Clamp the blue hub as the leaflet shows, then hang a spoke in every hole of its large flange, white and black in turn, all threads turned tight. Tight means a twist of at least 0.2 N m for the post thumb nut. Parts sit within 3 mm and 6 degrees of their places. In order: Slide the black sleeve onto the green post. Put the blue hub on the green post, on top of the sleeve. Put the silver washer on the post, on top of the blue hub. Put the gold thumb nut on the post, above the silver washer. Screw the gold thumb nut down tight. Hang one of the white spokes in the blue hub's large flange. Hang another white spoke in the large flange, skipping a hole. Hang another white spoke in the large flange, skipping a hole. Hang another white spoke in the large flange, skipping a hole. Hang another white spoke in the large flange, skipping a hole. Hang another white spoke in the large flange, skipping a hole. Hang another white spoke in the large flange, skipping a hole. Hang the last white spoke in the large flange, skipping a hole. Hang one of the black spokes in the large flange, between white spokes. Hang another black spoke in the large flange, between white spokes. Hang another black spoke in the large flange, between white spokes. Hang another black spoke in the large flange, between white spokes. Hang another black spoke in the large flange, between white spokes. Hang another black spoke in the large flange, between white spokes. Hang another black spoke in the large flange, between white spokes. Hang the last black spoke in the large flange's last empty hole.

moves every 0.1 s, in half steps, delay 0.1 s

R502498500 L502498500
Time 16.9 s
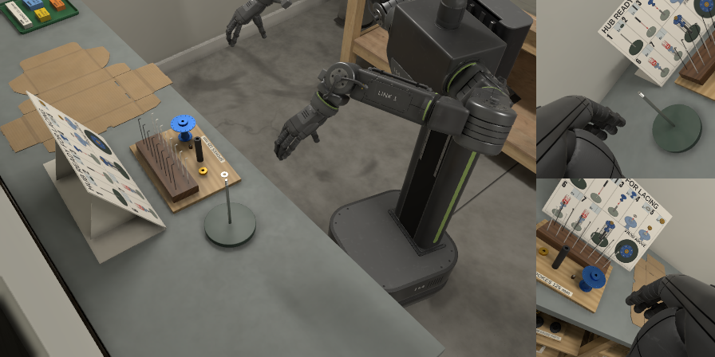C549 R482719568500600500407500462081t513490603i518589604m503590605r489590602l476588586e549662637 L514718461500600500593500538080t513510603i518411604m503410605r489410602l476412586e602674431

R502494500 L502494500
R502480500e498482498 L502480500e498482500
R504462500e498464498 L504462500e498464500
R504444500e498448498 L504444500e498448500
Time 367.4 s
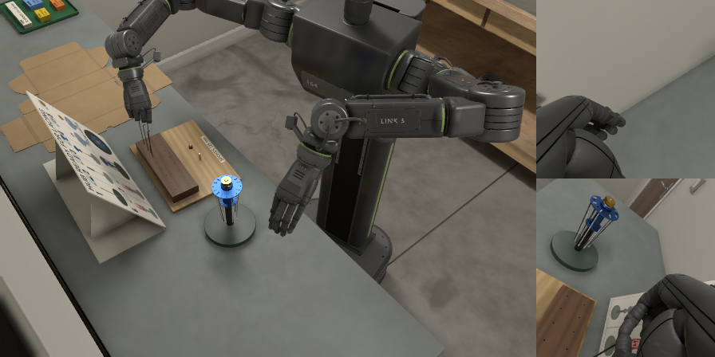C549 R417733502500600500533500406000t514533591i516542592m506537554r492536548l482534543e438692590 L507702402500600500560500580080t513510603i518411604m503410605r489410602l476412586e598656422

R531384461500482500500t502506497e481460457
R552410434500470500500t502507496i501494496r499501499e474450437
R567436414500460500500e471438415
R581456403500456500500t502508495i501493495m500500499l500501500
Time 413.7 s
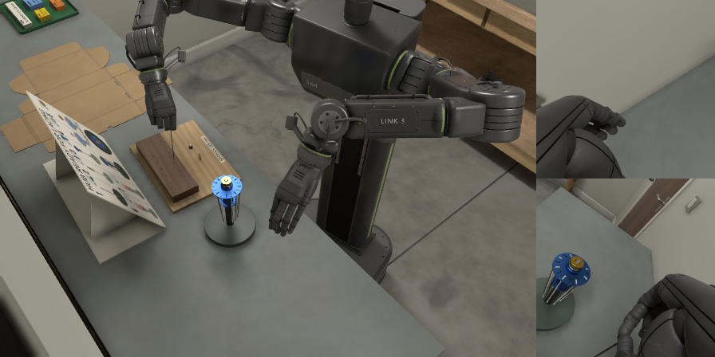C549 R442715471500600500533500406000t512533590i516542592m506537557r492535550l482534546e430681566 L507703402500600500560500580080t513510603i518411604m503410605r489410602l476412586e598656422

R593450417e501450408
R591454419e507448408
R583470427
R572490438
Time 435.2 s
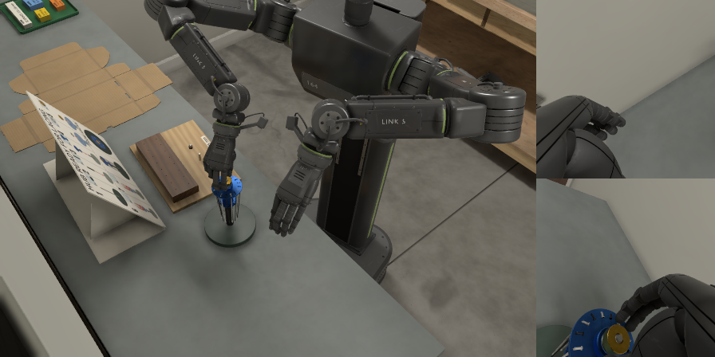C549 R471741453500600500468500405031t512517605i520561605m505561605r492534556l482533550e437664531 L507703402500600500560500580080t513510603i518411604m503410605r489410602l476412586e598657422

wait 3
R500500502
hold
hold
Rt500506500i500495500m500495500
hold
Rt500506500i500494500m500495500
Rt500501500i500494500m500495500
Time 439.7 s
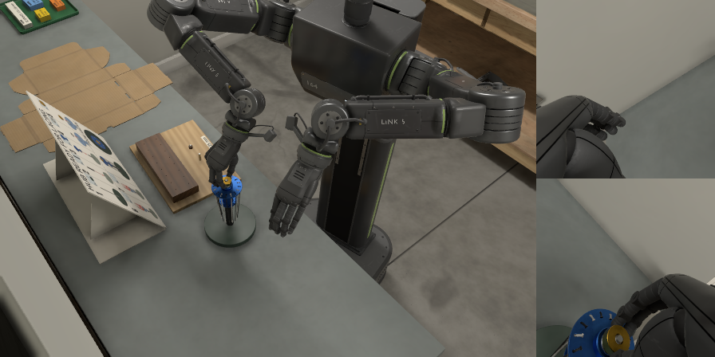C549 R471741453500600500431500428015t507525604i520552606m506552605r492536547l482535542e441664521 L507703401500600500560500580080t513510603i518411604m503410605r489410602l476412586e598657422

hold
R504498502500518500500t515528488i497484493m499487494e515488482
R504498502500532500500e529472469
R504498502500532500500
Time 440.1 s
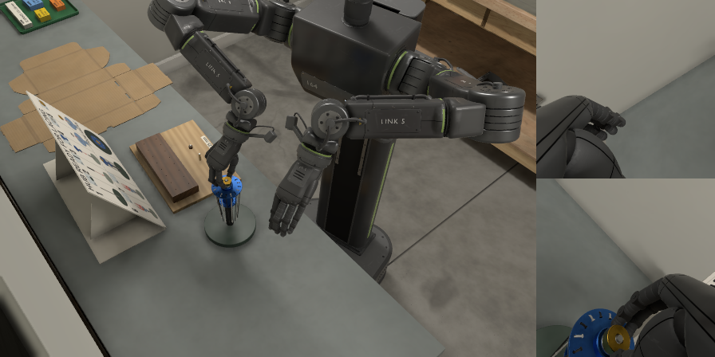C549 R471741453500600500427500431015t507525604i521552605m506552605r492536547l482535542e441664521 L507703402500600500560500580080t513510603i518411604m503410605r489410602l476412586e598657422

Rt517528488
hold
Rt519528487m498486493
hold
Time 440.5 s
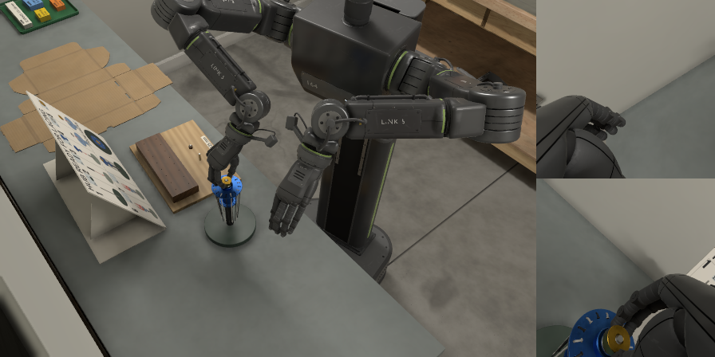C549 R471741453500600500420500439015t506525604i521552605m507553605r492536547l482535542e445661517 L507703402500600500560500580080t513510603i518411604m503410605r489410602l476412586e598657422

hold
R504496500500516500500e521484483
R504496500500530500500e533474473
R504496500500530500500
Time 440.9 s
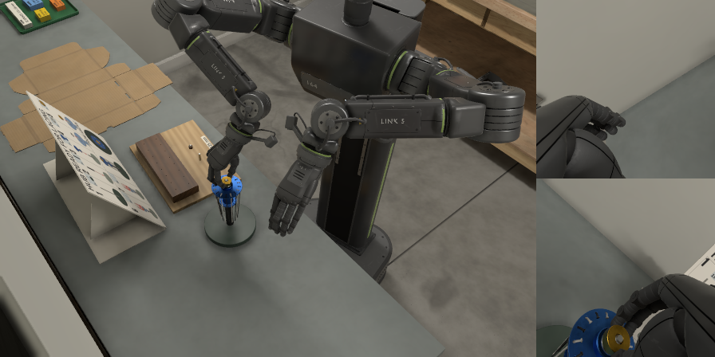C549 R471741453501600500417500445014t508525604i521553605m506550604r492536547l482535542e447659516 L507703402500600500560500580080t513510603i518411604m503410605r489410602l476412586e598657422

Ri495481492m499490495
R502498498t515526488i496479492m499496499
Rt511523490i498480493m500501501
Rt496517492i500491497m500498500
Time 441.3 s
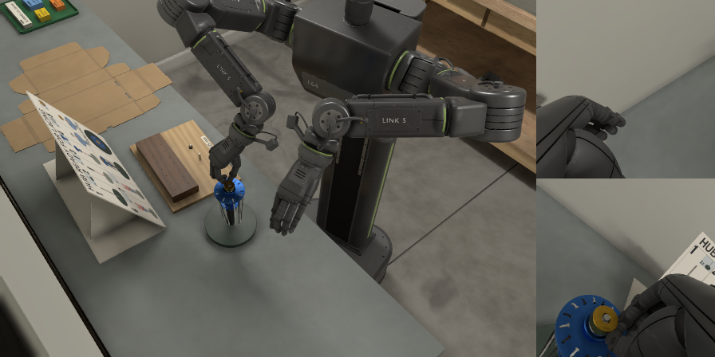C549 R471740453500600500413500451000t523537600i520544603m504541600r492536547l482535542e449657514 L507702402500600500560500580080t513510603i518411604m503410605r489410602l476412586e598657422

Rt494516493m500497499
hold
Rt498516493i497490496m500497500
Ri497489496
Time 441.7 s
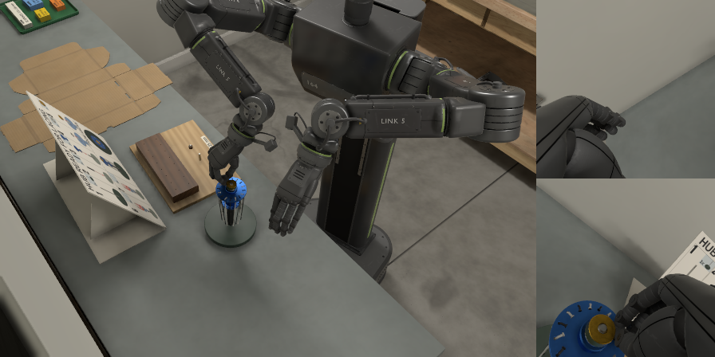C549 R471741453500600500412500452000t515543599i520544604m505539600r492536547l482535542e449658514 L507703402500600500560500580080t513510603i518411604m503410605r489410602l476412586e597657422

Rt501512494
Rt502513494i498487495m500497499
Rt498492505i501502500m501504505r500498508l500498508
Rt498493505
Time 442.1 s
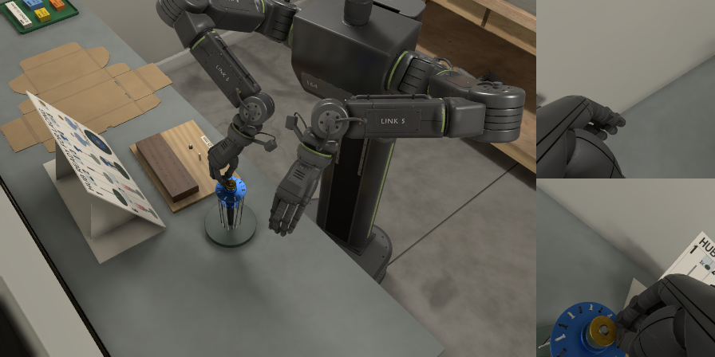C549 R471740453500600500412500452000t514542601i520546605m505538601r492535549l482534544e449657514 L507702402500600500560500580080t513510603i518411604m503410605r489410602l476412586e598657422

Rt498495504i500501500
Rt499502499i499493498m500501500r500500501l500500501
Rt501511493i497487496m499496497r500500498l501500498
Rt502518488i496484493m499492494
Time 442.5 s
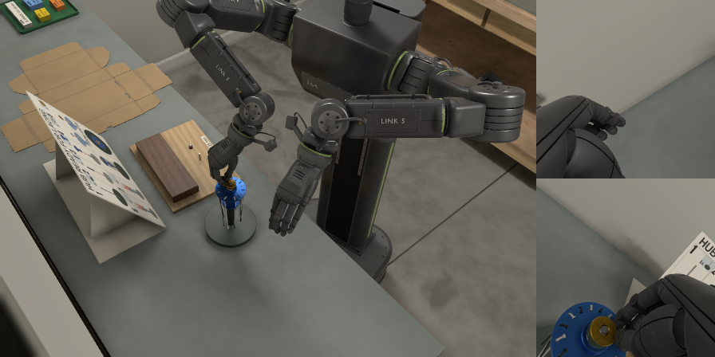C549 R471740453500600500412500452000t514542602i520548606m505539603r492534555l482533550e449657514 L507702402500600500560500580080t513510603i518411604m503410605r489410602l476412586e598657422

Rm499493495r500500498l501500498
Ri498485493r500500498l501500498
Rt503516491m500496499r500500498
Rm500497500r500500498l500500498
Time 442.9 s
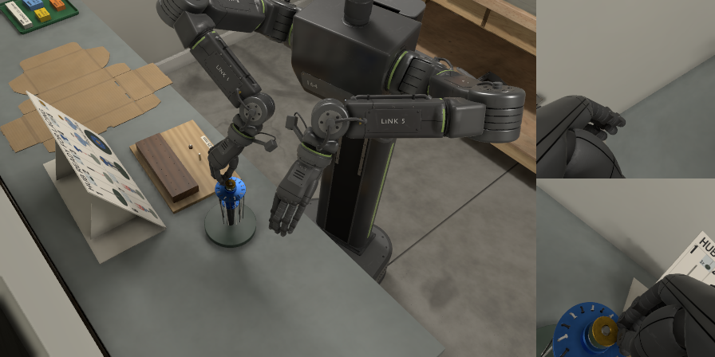C549 R471741453500600500412500452000t513543601i519546605m504534599r492534551l483533547e449658514 L507702402500600500560500580080t513510603i518411604m503410605r489410602l476412586e598657422

Rr500500498l500500498
Rr500500498
Rr500500498l500500498
Rr500501498
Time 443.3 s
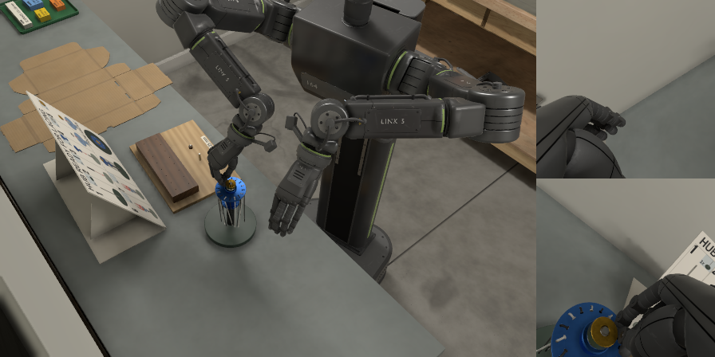C549 R471741453500600500412500452000t513545600i519546605m504533600r492534549l482533545e449657514 L507703402500600500560500580080t513510603i518411604m503410605r489410602l476412586e598657422

Rm500498498l500501499
hold
Rr500501499
Rl500501499
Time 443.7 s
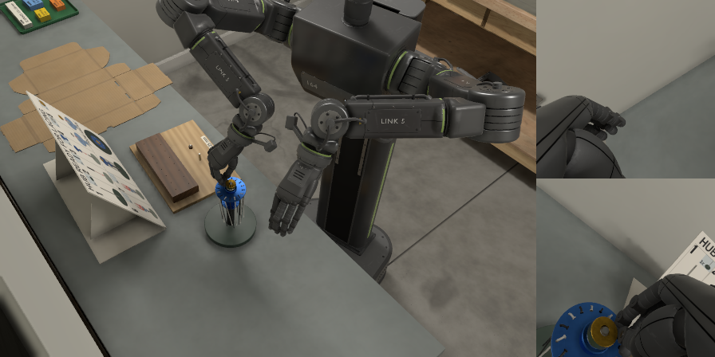C549 R471741453500600500412500452000t513545600i520546605m504533599r492535548l482534544e449657514 L507703402500600500560500580080t513510603i518411604m503410605r489410602l476412586e598657422

Rm500498499
Rr499501499
Rl500501500
hold
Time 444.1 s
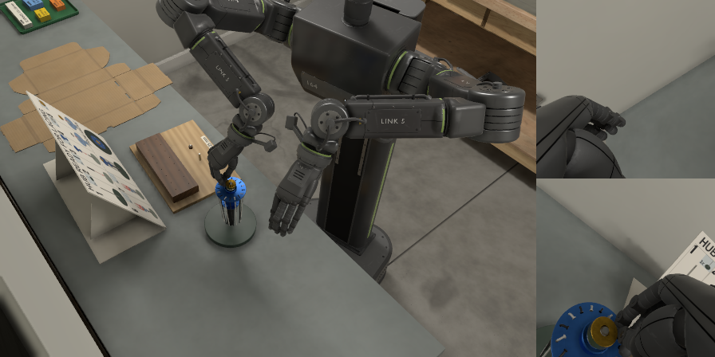C549 R471741453500600500412500452000t513545600i520546605m504533600r491536547l482535543e449657514 L507703402500600500560500580080t513510603i518411604m503410605r489410602l476412586e598657422

hold
hold
hold
hold
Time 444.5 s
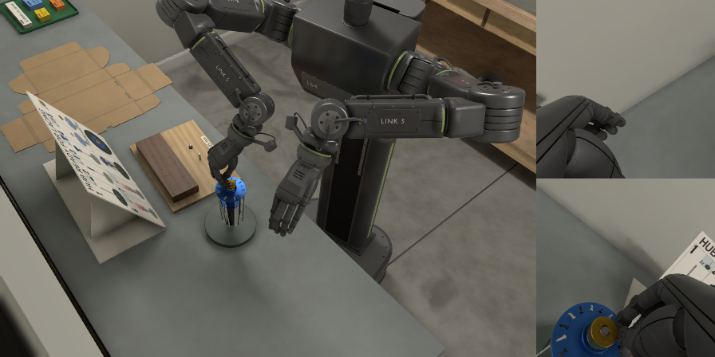C549 R471741453500600500412500452000t513546600i520546605m504533600r491536547l482535543e449657514 L507703402500600500560500580080t513510603i518411604m503410605r489410602l476412586e598657422

hold
hold
Rt502508496i498488496m500501501r500501499l500500499
Rt500500499i499493498m500504503r500501498
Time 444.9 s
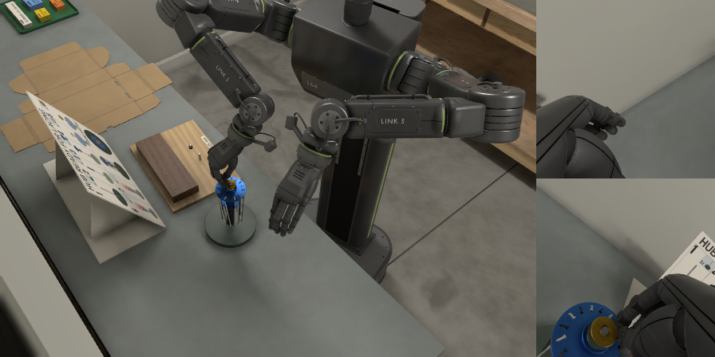C549 R471741453500600500412500452000t513545600i520546605m504533600r491536547l481535543e449657514 L507703402500600500560500580080t513510603i518411604m503410605r489410602l476412586e598657422

Rt499491503i500498500m500508505l500501499
Rt499492502r500499501l501500501
Rt499501499i499494498m500504503r500499503l501499503
Rt501511494i498488495m500499500
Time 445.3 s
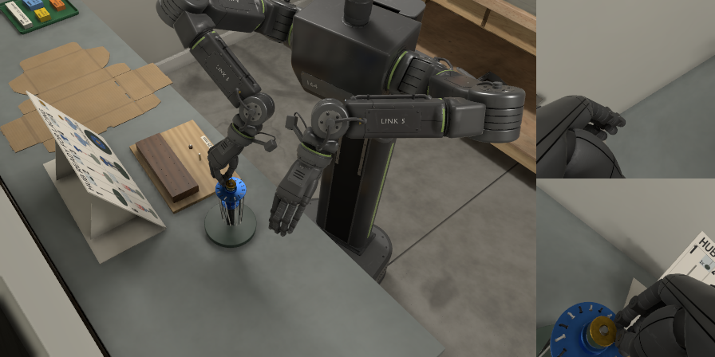C549 R471741453500600500412500452000t514542601i520547606m504534601r491536547l482535543e449657514 L507702402500600500560500580080t513510603i518411604m503410605r489410602l476412586e598657422

Rt502517491i497485494m500497498l500499501
Ri496486493r500500499l500500499
Rt502513493i494488494
Rt501508495i495492496m500497498
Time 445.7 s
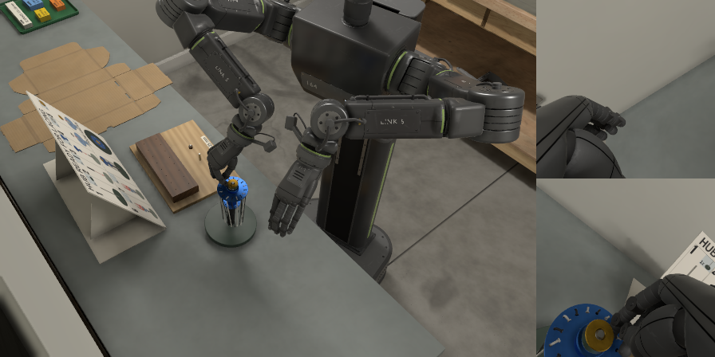C549 R471741453500600500412500452000t514551597i521540603m504534600r491536548l482535543e449657514 L506703401500600500560500580080t513510603i518411604m503410605r489410602l476412586e598657422

hold
hold
hold
hold
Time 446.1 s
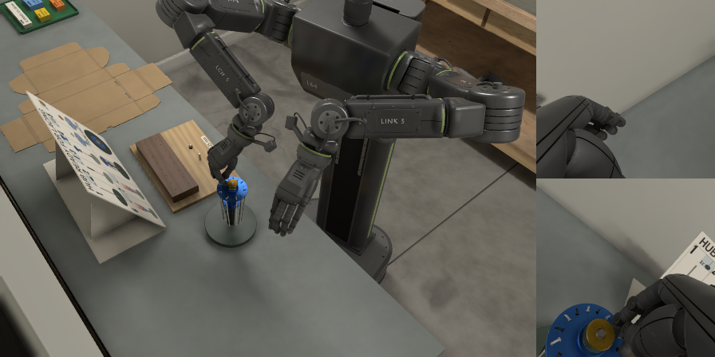C549 R471741453500600500412500452000t514551597i522541604m504533600r491536547l482535543e449657514 L507703402500600500560500580080t513510603i518411604m503410605r489410602l476412586e598657422

Rt500500501i496495498m500501501r500501498l500501498
Rt499492505i498499499m500505503
Rt498487506i499501500m500508504l500501499
Rr500499502l501499502
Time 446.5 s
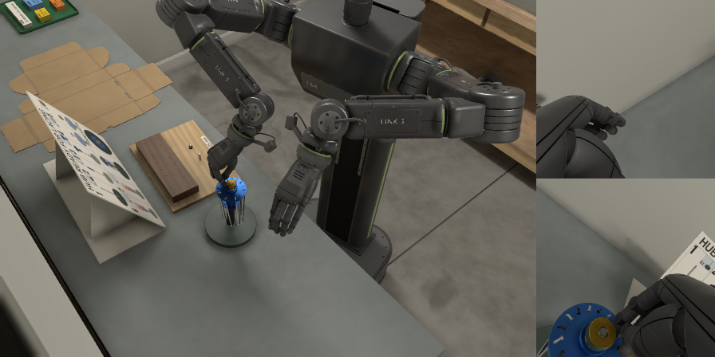C549 R471741453500600500412500452000t513549599i521544605m504535601r491537546l481536541e449657514 L507703402500600500560500580080t513510603i518411604m503410605r489410602l476412586e598657422

Rr500499503l501499503
Ri500499500r500499504l501499503
Rt498488504
Rl500499502
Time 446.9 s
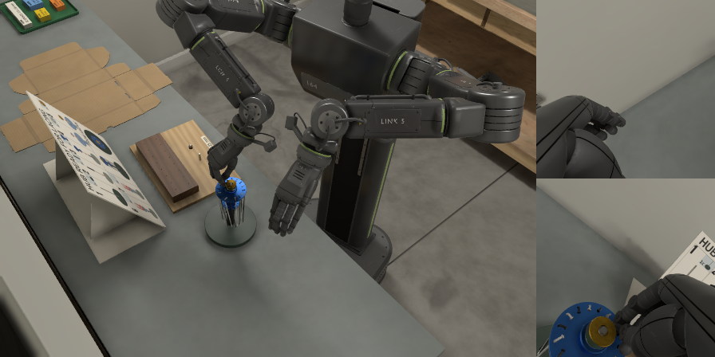C549 R471741453500600500412500452000t514549599i521545605m504535601r492535549l482535545e449657514 L507703402500600500560500580080t513510603i518411604m503410605r489410602l476412586e598657422

Ri500499500m500507503
Rt497488504r500499501
Ri500499500
hold
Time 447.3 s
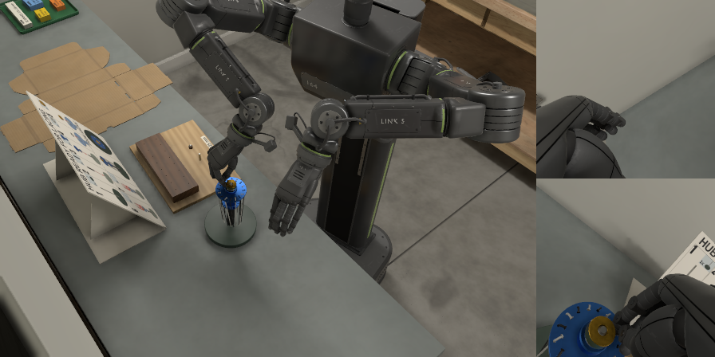C549 R471741453500600500412500452000t514548598i522545606m504535600r492534551l482534546e449657514 L507703402500600500560500580080t513510603i518411604m503410605r489410602l476412586e598657422

Ri500499500
hold
Ri501499500
Rt496489503m499508503
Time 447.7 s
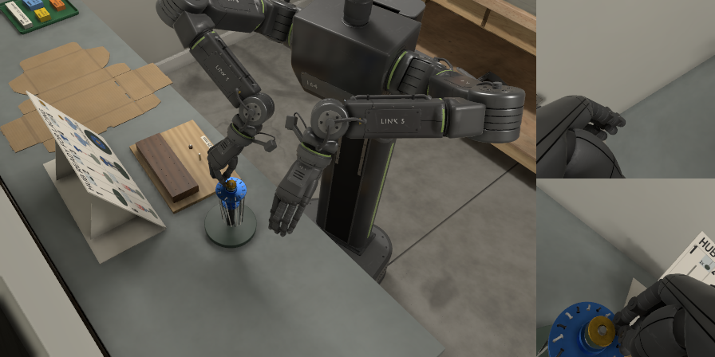C549 R471740453500600500412500452000t514547598i522545606m504535600r492534551l482534546e449657514 L507703402500600500560500580080t513510603i518411604m503410605r489410602l476412586e598657422

hold
R504500504i500499500e506492498
R502500506e508488500
hold
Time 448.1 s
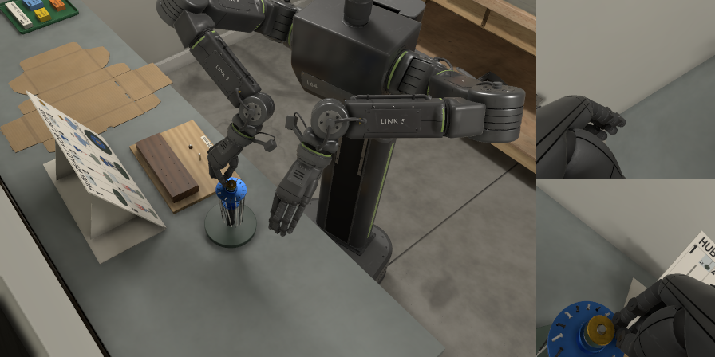C549 R471741454500600500412500452000t513543599i523546607m504537600r492534551l482534546e450656514 L507703402500600500560500580080t513510603i518411604m503410605r489410602l476412586e598657422

R502500502i499498499
Rm500505503
hold
R504498502500500500500
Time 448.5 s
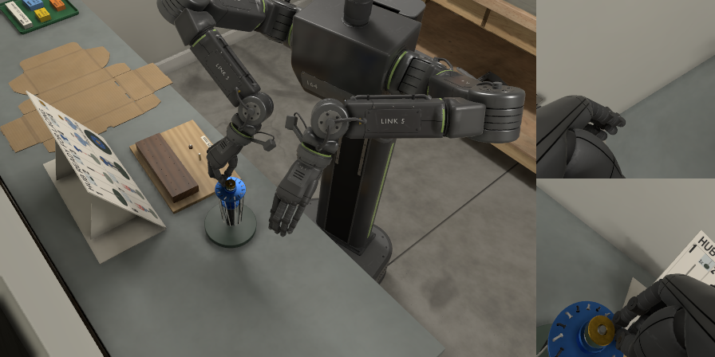C549 R470741454500600500412500452000t513542599i523546606m504539601r492534551l482534546e450656514 L507703402500600500560500580080t513510603i518411604m503410605r489410602l476412586e598657422

Ri499498499
hold
R504498500i499497499
hold
R502498502
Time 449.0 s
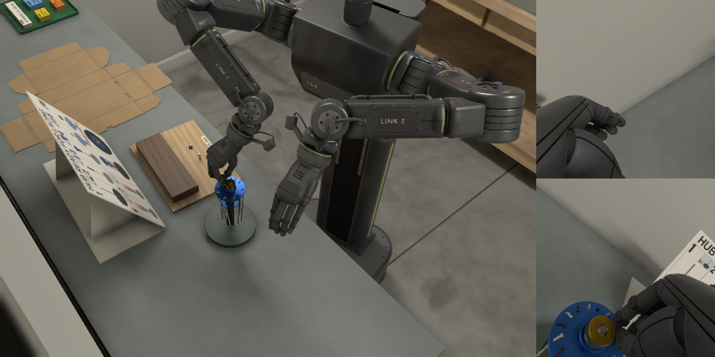C549 R470741454500600500412500452000t513542599i522546606m504539601r492534551l482534546e450656514 L507703402500600500560500580080t513510603i518411604m503410605r489410602l476412586e598657422

R500498504i499497499
R498498508
R498498510i499496499
R498498510
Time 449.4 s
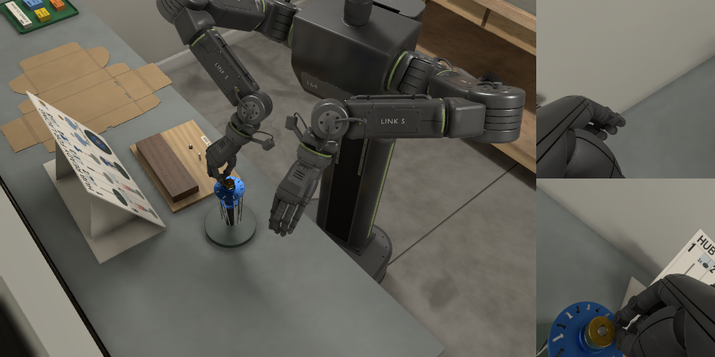C549 R469741455500600500412500452000t513542599i522546606m504539601r492534551l482534546e449656515 L507703402500600500560500580080t513510603i518411604m503410605r489410602l476412586e598657422

R496498510
R496498510i498496498
R498498510
R498496510t497494502i498496498
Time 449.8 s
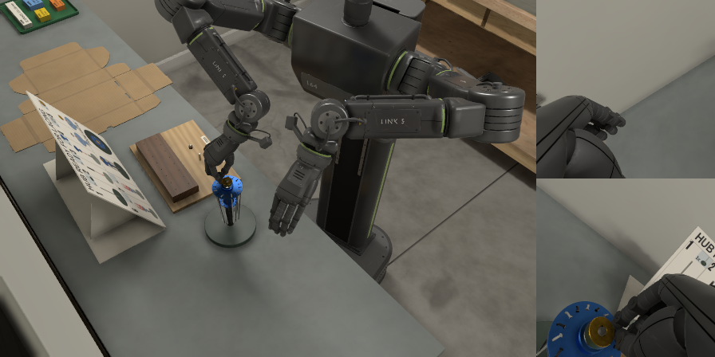C549 R468741456500600500412500452000t513542599i521546606m504539601r492534551l482534546e448656517 L507703402500600500560500580080t513510603i518411604m503410605r489410602l476412586e598657422

R496496510
R496492510i499496499
R496482510
R496470508
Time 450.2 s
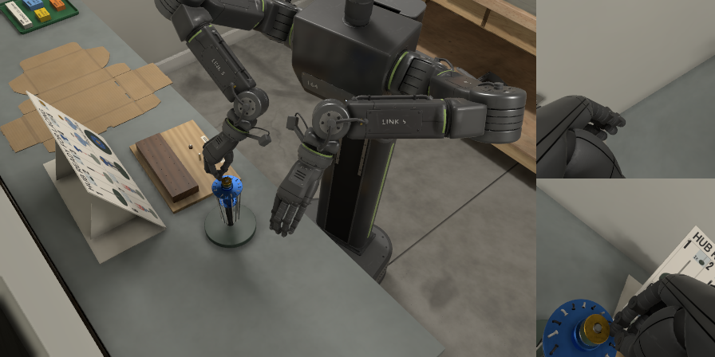C549 R467740457500600500412500452000t513541599i521544605m504539601r492534551l482534546e447655519 L507703401500600500560500580080t513510603i518411604m503410605r489410602l476412586e598657422

R496462506
R498458506
R500458506e511472518
R500466504e516470513
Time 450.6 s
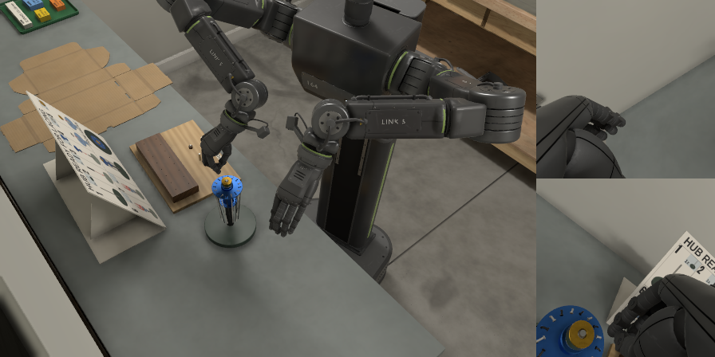C549 R467733458500600500412500452000t513540599i521544605m504539601r492534551l482534546e447652523 L507703402500600500560500580080t513510603i518411604m503410605r489410602l476412586e598657422

hold
hold
hold
R500498502
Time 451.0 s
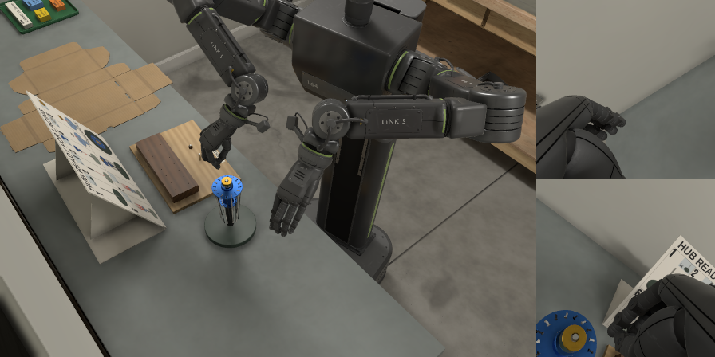C549 R467731458500600500412500452000t513540599i521544605m504539601r492534551l482534546e449649524 L507703401500600500560500580080t513510603i518411604m503410605r489410602l476412586e598657422

hold
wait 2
R506500496500482500500t497493502i500500499m499506502
R512502490500462500500t497486503i500506500m499513503r500500502l501500501
R517504485500446500500t497478503i500513500m499521503r500499503l500500501
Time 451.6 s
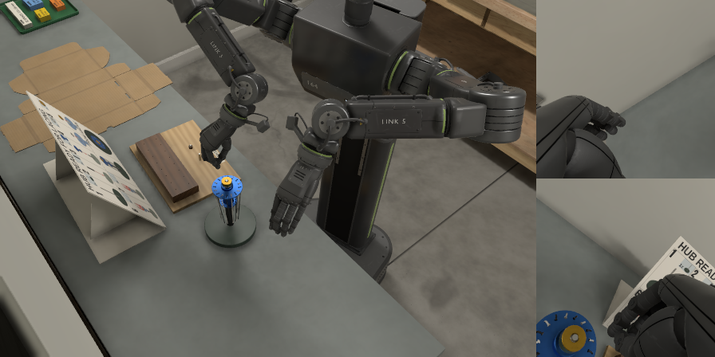C549 R467731458500600500415500448000t513539600i521544605m504541602r492534551l482534546e448650525 L507703401500600500560500580080t513510603i518411604m503410605r489410602l476412586e598657422

R519506483500440500500t499480502i500516500m500519502l500500501
R519506483500436500500t500488501m501511501r500499502l500500501e469532521
R519506483498438500500t501495501r500500502l500500501e467536521
R514510488498452500500m501501500l500500501e473534515
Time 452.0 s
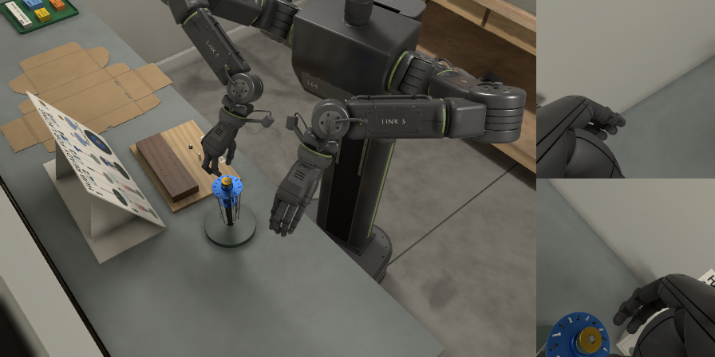C549 R470732454500600501438501422031t511517603i521560605m503562605r492533554l482534547e444654528 L507703402500600500560500580080t513510603i518411604m503410605r489410602l476412586e598657422

R508514492498470500500t501500501m501500500l500500501
R504520498l501499502
R502520500500494500500i499500500
R502522502t501501501m501499501
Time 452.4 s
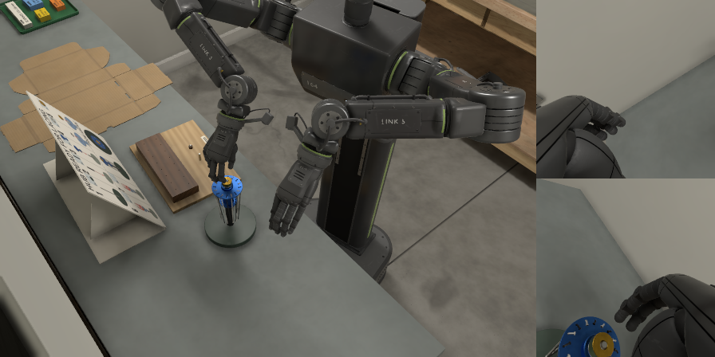C549 R471734453500600500453500412033t512516604i521561605m505562605r492533555l482533549e442657528 L507703402500600500560500580080t513510603i518411604m503410605r489410602l476412586e598657422

R502520502
R502518502
R502516502
R500516502
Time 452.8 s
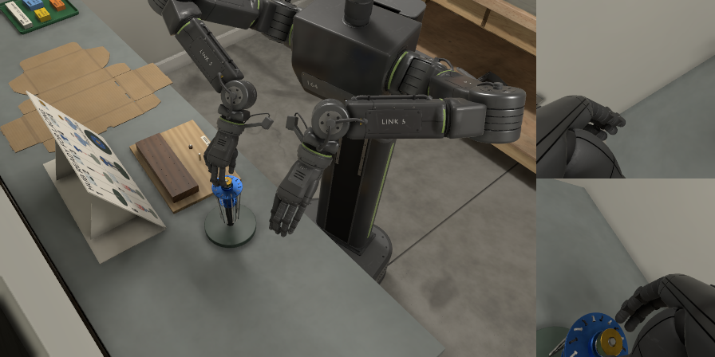C549 R472738453500600500453500412031t512517605i520561605m505561606r492533555l482533550e441659527 L507703402500600500560500580080t513510603i518411604m503410605r489410602l476412586e598657422

R500516502
hold
hold
hold
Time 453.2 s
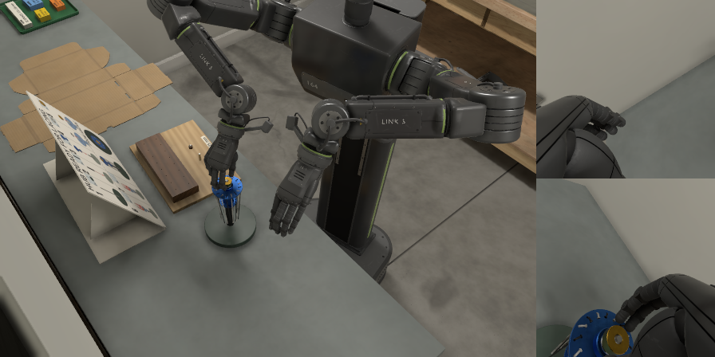C549 R471740453500600500453500412031t512517605i520561605m505561606r492533555l482533550e441661526 L507703401500600500560500580080t513510603i518411604m503410605r489410602l476412586e598657422

R502500502
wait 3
R502500502t500504500i500499501m500496500
Rt500506500i500496501m500494500
Ri500496500m500494499
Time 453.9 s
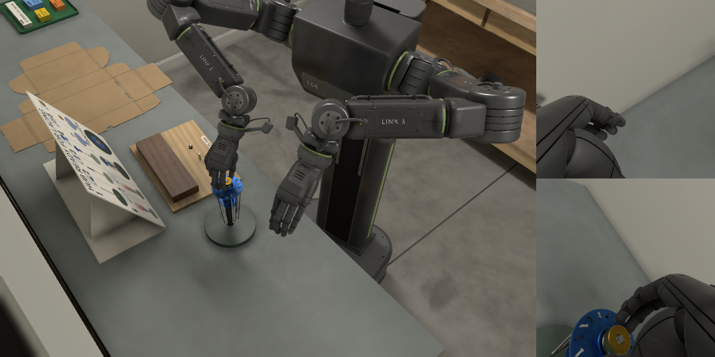C549 R472741453500600500453500412028t512519605i520561605m505559606r492533555l482533550e441661526 L507703402500600500560500580080t513510603i518411604m503410605r489410602l476412586e598657422

R500500502t500505500i500494500m500494500
Rt500500499i500494500m500499500
Ri500495500
Rt501508498i500497499m500496498
Rt502518495i499493497m499491496r500501498l500501499
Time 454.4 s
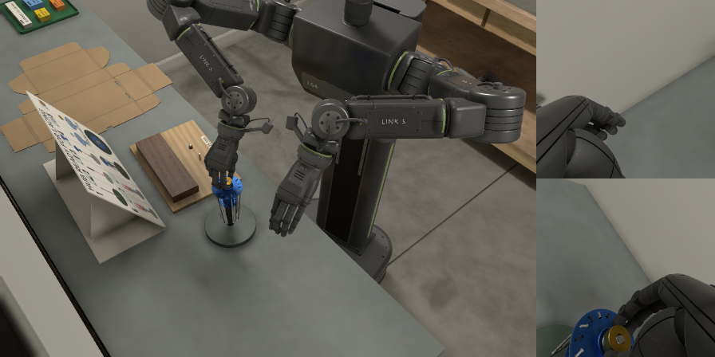C549 R472741452500600500453500412021t512522604i520554606m506555606r492533555l482533550e440661526 L507703401500600500560500580080t513510603i518411604m503410605r489410602l476412586e598657422

R502498504498508500500t502523493i498491497m499489496r500500497l500500498
R502498502500546500500e519494463
R502498502500584500500i498490497r500500498l501500498e540488431
R502498500500592500500r500500498l501500498e553478426
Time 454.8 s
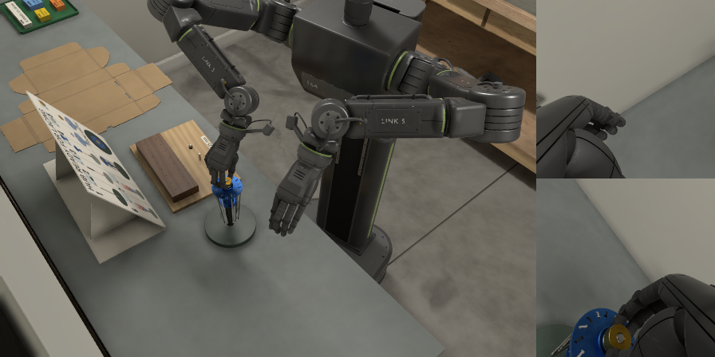C549 R472741453501600500436501423017t510524604i520554605m505554605r492534552l482533548e443660521 L507702402500600500560500580080t513510603i518411604m503410605r489410602l476412586e598657422

R502498502500574502500t506520494m500490496r500500498e552474438
R500498502500544502500t509523492i499490496m500488494r500500498l500500498
R500498504t513526490i498489496m499486493r500500498l500500498
Rt514528489i498489496m499484493r500500498
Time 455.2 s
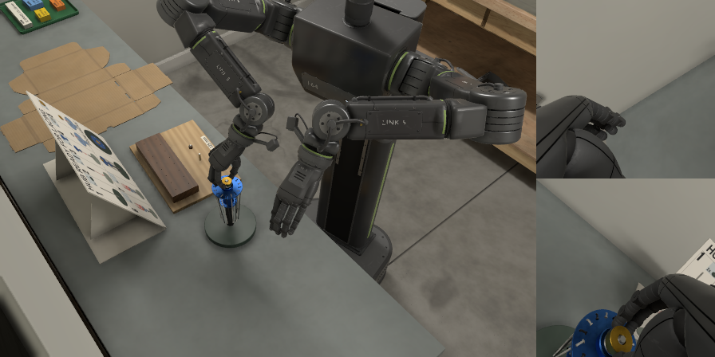C549 R472741452500600500414500448016t505525604i520552605m506555605r492533550l482533545e449657514 L507703401500600500560500580080t513510603i518411604m503410605r489410602l476412586e598657422

Rt515528488r500501498l500501498
hold
Rt516528489i497489496
hold
Rt517528488i497488495r499501499l500501499
R498498504
Rt518528487
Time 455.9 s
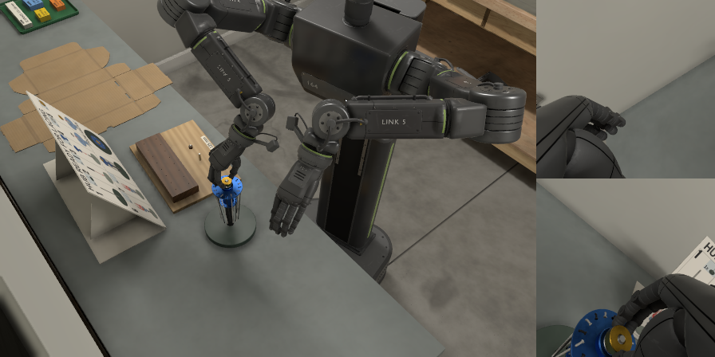C549 R472741452500600500414500448016t505525604i520553605m506555605r492535548l482534543e450657514 L507703401500600500560500580080t513510603i518411604m503410605r489410602l476412586e598657422

hold
Rt507527488m498483492r500501499
hold
Rt496518493i499489496m499483492
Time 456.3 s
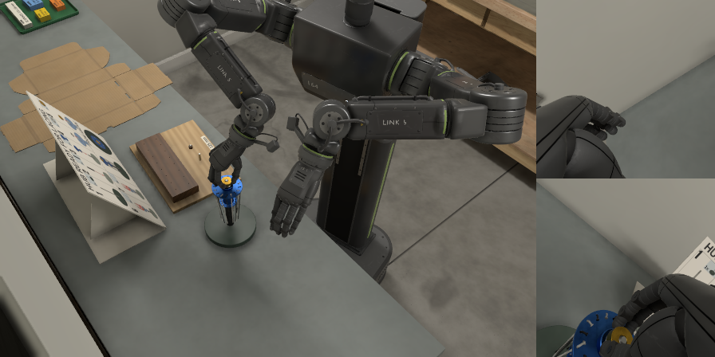C549 R472741452500600500414500449000t524538599i519547603m504550604r491536547l482535542e449657514 L507703401500600500560500580080t513510603i518411604m503410605r489410602l476412586e598657422

Rt492509497i500493498m501492497
hold
Rt492509496i499491497m501494497
Rt493510496m499492497
